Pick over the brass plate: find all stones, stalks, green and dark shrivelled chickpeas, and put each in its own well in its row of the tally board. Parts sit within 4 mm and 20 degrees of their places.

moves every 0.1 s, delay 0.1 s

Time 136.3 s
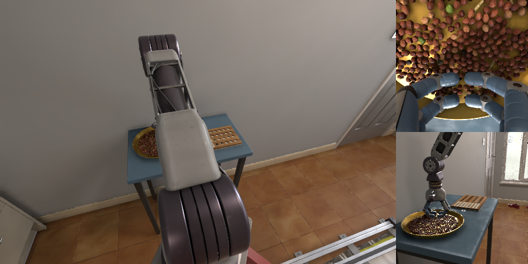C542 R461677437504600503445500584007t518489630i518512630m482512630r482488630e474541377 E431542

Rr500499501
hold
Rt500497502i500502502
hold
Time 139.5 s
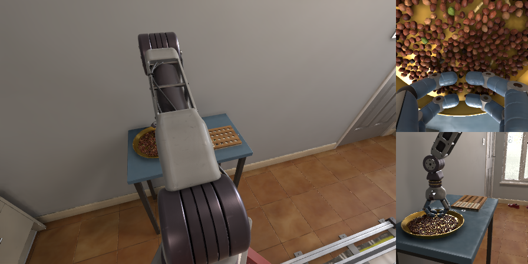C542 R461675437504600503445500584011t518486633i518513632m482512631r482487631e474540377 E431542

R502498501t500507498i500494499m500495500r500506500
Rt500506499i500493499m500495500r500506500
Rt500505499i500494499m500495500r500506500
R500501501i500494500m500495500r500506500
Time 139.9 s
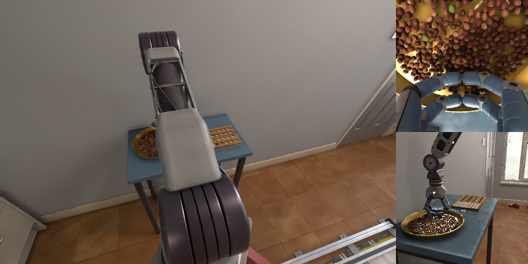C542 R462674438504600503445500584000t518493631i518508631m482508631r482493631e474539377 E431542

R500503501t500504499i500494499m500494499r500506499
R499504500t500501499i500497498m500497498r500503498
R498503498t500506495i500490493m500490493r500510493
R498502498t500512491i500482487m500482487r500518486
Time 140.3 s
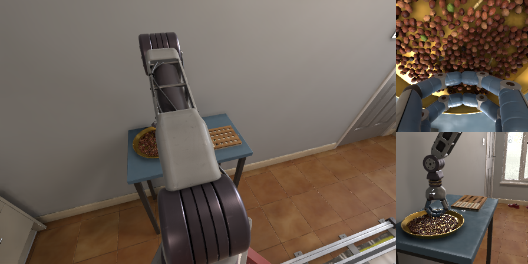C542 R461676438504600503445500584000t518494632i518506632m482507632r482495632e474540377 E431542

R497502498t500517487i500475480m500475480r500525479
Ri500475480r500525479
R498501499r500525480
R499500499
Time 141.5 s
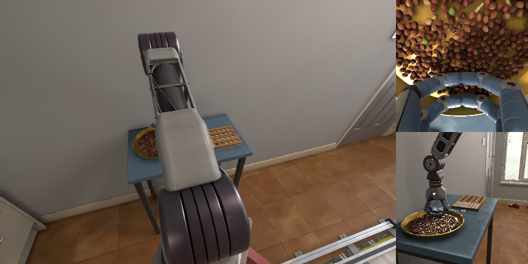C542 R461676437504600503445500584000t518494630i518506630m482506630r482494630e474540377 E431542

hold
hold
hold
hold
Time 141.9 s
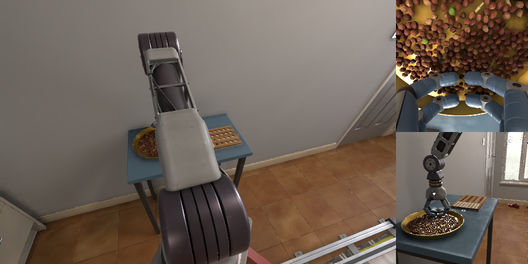C542 R461676437504600503445500584008t518488631i518512631m482512630r482488631e474540377 E431542

hold
hold
hold
hold
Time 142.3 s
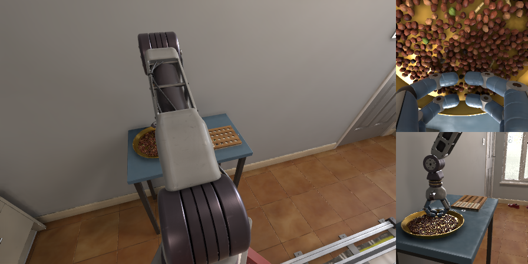C542 R461676437504600503445500584008t518488630i518512631m482512631r482488631e474540377 E431542

hold
hold
hold
hold
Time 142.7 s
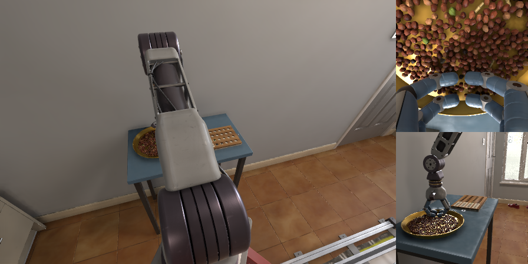C542 R461676437504600503445500584008t518488630i518512631m482512631r482488631e474540377 E431542

hold
hold
hold
hold
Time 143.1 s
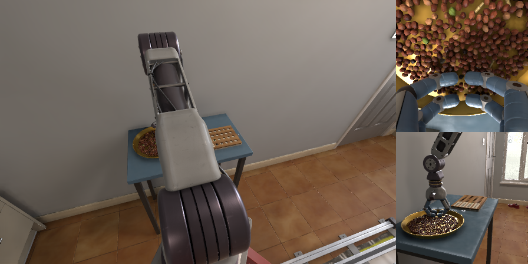C542 R461676437504600503445500584008t518488630i518512631m482512631r482488631e474540377 E431542

hold
hold
hold
hold
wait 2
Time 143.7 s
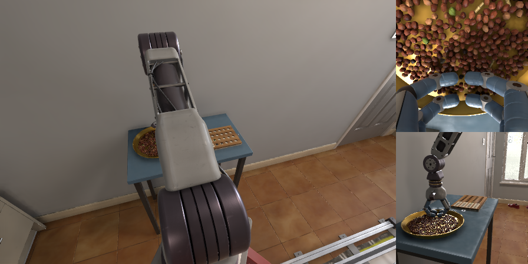C542 R461676437504600503445500584008t518488630i518512631m482512631r482488631e474540377 E431542

hold
hold
hold
hold
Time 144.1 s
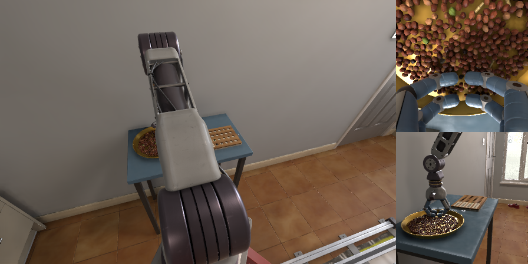C542 R461676437504600503445500584008t518488630i518512631m482512631r482488631e474540377 E431542

hold
hold
hold
hold
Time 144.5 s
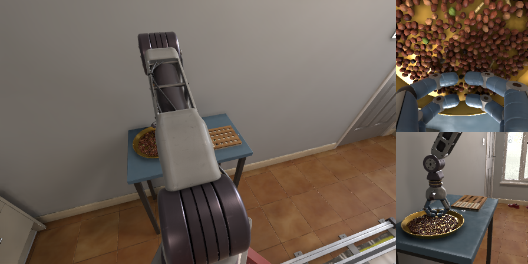C542 R461676437504600503445500584008t518488630i518512631m482512631r482488631e474540377 E431542

hold
hold
hold
hold
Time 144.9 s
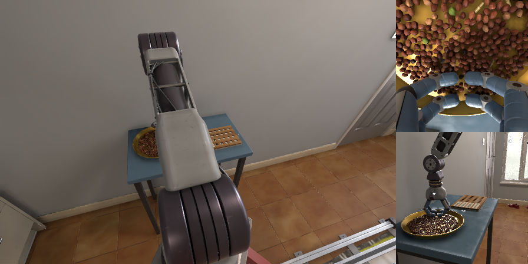C542 R461676437504600503445500584008t518488630i518512631m482512631r482488631e474540377 E431542

hold
hold
R502501500500509500500
R504502499500516500500
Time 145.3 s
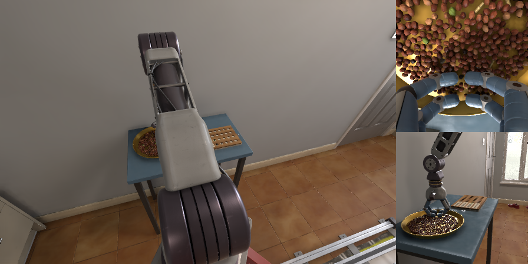C542 R461676437504600503445500584008t518488630i518512631m482512631r482488631e474540377 E431542

R503504499500512500500
R501505499
R500504500
R500504500
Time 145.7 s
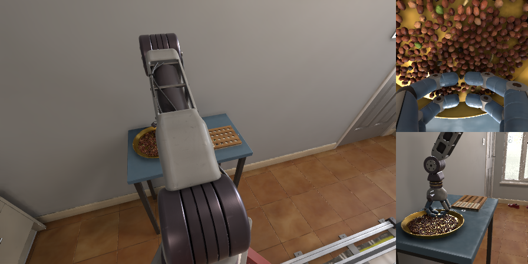C542 R462677437505600502460500591008t518488630i518511630m482512630r482488631e474541377 E431542

hold
Ri500501501
R500503500500500499500i500502501
hold
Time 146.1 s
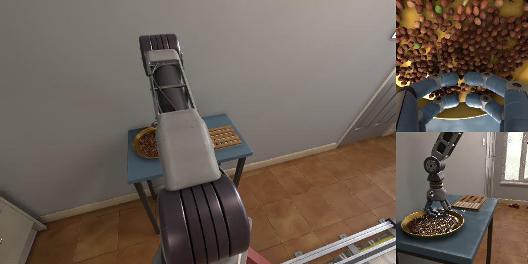C542 R462677437505600502460500591007t518488630i518511630m482512630r482488631e474541377 E431542

Rt500499502m500500501
Ri500502502
Ri500502502
Ri500502502
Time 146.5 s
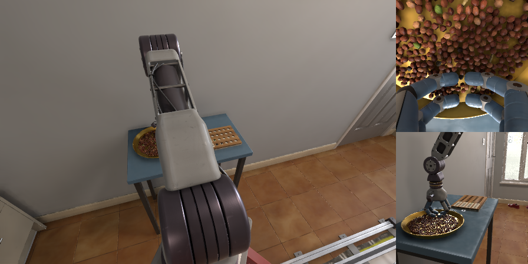C542 R462677437505600502460500592007t518488630i518512630m482512631r482488631e474541377 E431542

hold
hold
Rt500498502i500503502
Rr500499500
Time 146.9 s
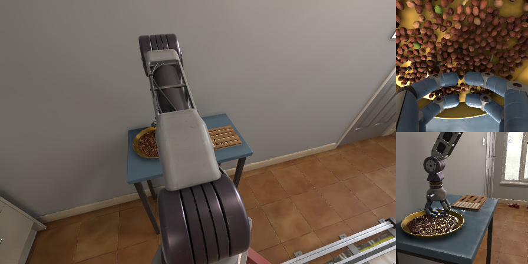C542 R462677437505600502460500592008t518488630i518512630m482512631r482488631e474541377 E431542

hold
hold
hold
Rt500498503
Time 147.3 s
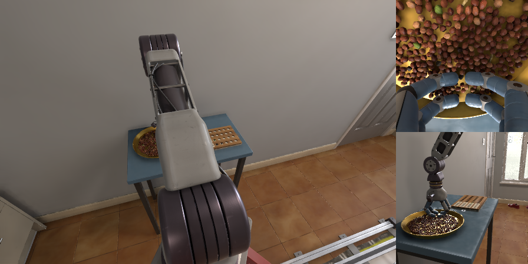C542 R462677437505600502460500592008t518488630i518512630m482512631r482488630e474541377 E431542

Ri500503503
hold
Rm500501500
Ri500502502r500500501
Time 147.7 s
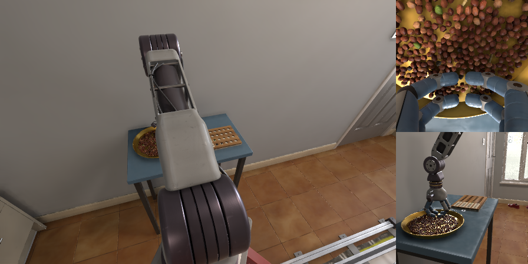C542 R462677437505600502460500592008t518488631i518512631m482512631r482487630e474541377 E431542

hold
Rt500497502
hold
hold
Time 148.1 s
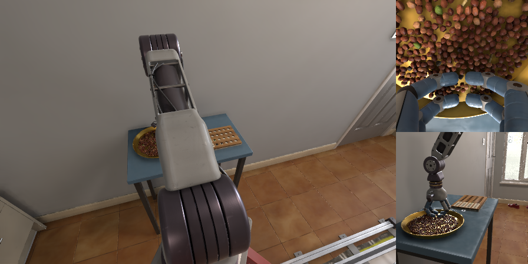C542 R462677437505600502460500592008t518488631i518512631m482513631r482488631e474541377 E431542

hold
hold
hold
hold
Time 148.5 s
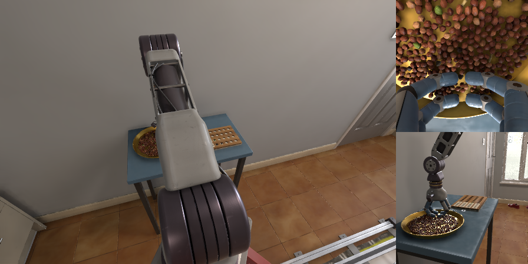C542 R462677437505600502460500592009t518488631i518512631m482513631r482488631e474541377 E431542

hold
Rm500499500
hold
Rr500500499
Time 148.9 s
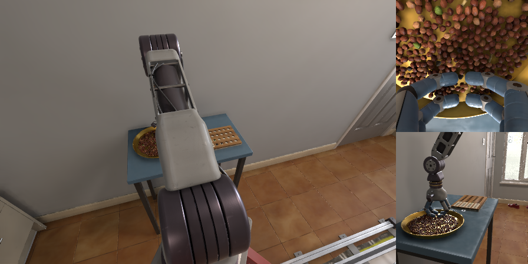C542 R462677437505600502460500592009t518488631i518512631m482513631r482488631e474541377 E431542

hold
hold
Rm500501500
Rr500500501
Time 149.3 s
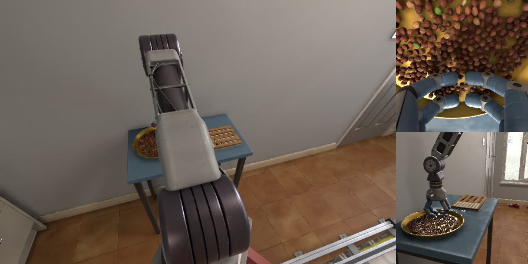C542 R462677437505600502460500592009t518488631i518512631m482512630r482488630e474541377 E431542

hold
R501503499
R501502498t500501501i500498500m500498500r500502500
Rt500504500i500495500m500495500r500505500
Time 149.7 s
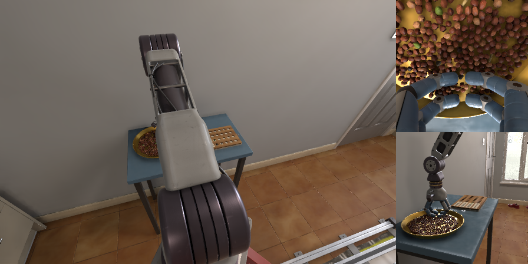C542 R462677437505600502460500592009t518488631i518512631m482512630r482488631e474541377 E431542

Rt500505500
Rt500504500i500495500m500495500r500505500
Rt500501500i500498500m500495500r500505500
Rt500499500i500501500r500505500
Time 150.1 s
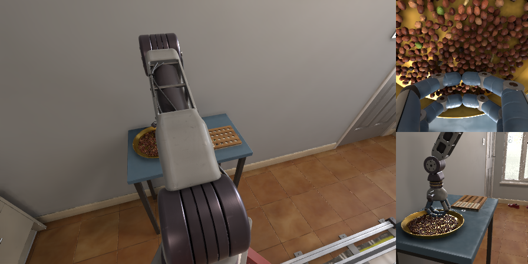C542 R462677436505600502460500592000t518492631i518508631m482507630r482493631e474541377 E431542

Ri500501500m500495500r500505500
Rm500494499r500506499
hold
Rt500502499i500497499m500496497r500505497
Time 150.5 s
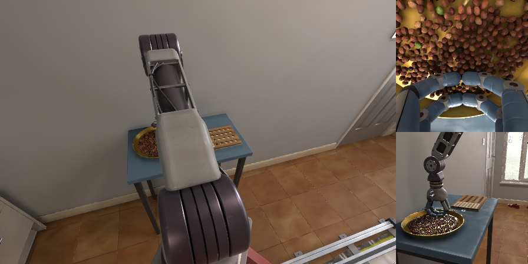C542 R462677436505600502460500592001t518491630i518508630m482506632r482494632e474541377 E431542

Rm500495496r500505496
hold
Rt500502499
hold
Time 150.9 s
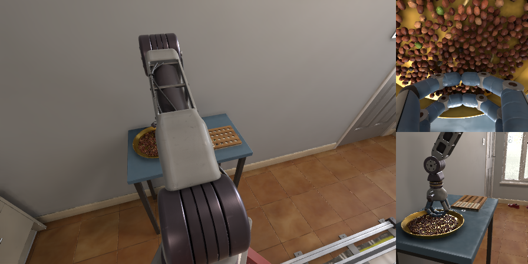C542 R462677437505600503460500592000t518491630i518507630m482506631r482495632e474541377 E431542

hold
R500501500
Rt500501499i500499500m500498498r500503498
Rt500499500i500502501m500502499r500498499
